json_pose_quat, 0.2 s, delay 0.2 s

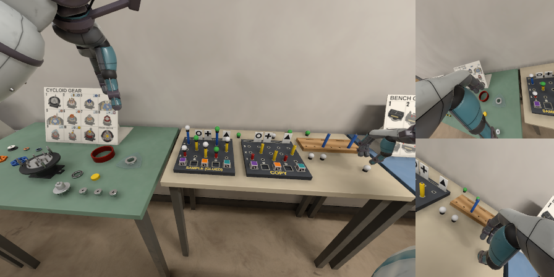R 338 -898 902, 1 1 -100, 83 -56 0, 28, tips 21 34 153, 34 82 154, 9 83 154. L 717 -41 1208, 0 0 -100, -100 0 0, 119, tips 22 14 152, 30 -130 154, 6 -130 154. Base. Camera 229 -45 1352, 71 -42 -56, -50 -86 0
{"right": {"position": [0.338, -0.898, 0.902], "rotation": [0.002, -0.883, -0.469, -0.004], "gripper": 0.028, "thumb": [0.021, 0.034, 0.153], "index": [0.034, 0.082, 0.154], "middle": [0.009, 0.083, 0.154]}, "left": {"position": [0.717, -0.041, 1.208], "rotation": [0.001, 0.707, -0.707, -0.002], "gripper": 0.119, "thumb": [0.022, 0.014, 0.152], "index": [0.030, -0.130, 0.154], "middle": [0.006, -0.130, 0.154]}, "base": [0.000, 0.000, 0.000]}

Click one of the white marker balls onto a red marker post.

{"right": {"position": [0.324, -0.917, 0.880], "rotation": [0.001, -0.884, -0.468, -0.002], "thumb": [0.022, 0.035, 0.153], "middle": [0.009, 0.082, 0.154]}}
